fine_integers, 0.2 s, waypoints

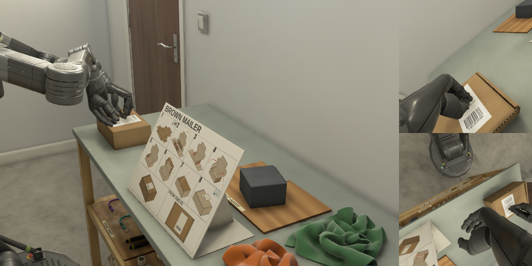R 375 -271 1010, 44 -64 -62, -11 65 -75, 19, tips 15 30 124, 21 64 126, 4 64 125, -12 64 122, -27 66 109. L 489 -21 921, 2 -13 -99, -98 19 -4, 0, tips 13 -43 121, 24 -49 125, 3 -51 126, -13 -51 122, -28 -53 109. Base. Camera -1 -1683 1571, 41 83 -39, 90 -45 -1
37464,-27066,101033,-4084,25056,-11022,1909,1526,3006,12431,2072,6404,12556,396,6426,12506,-1232,6438,12177,-2733,6626,10925,48916,-2136,92139,19466,-23749,1665,0,1268,-4304,12124,2367,-4886,12526,274,-5065,12598,-1272,-5111,12181,-2759,-5309,10944,0,0,0

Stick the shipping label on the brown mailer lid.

37402,-27062,100986,-4097,25064,-11025,1958,1530,3043,12435,2074,6399,12557,394,6417,12507,-1231,6450,12179,-2801,6612,10921,47978,-2113,90441,19466,-23730,1601,6,1312,-4232,12095,2429,-5074,12624,283,-4990,12589,-1272,-5134,12179,-2761,-5335,10943,-1,-3,1
